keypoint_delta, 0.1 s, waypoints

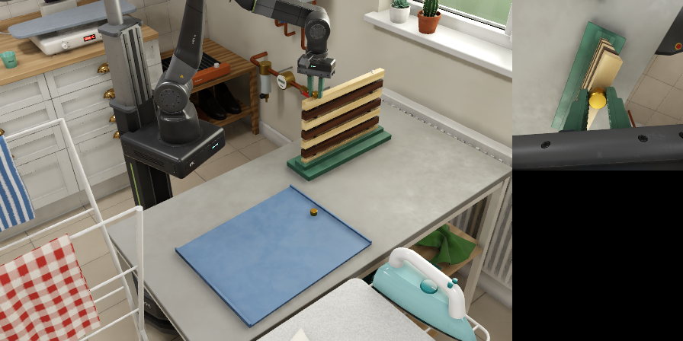R 158 852 1534, 0 100 0, -90 0 43, 21. Base. Camera 1146, -2 60 80, 100 4 0

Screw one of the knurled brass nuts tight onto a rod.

R499500500474500499527500500 B500500500
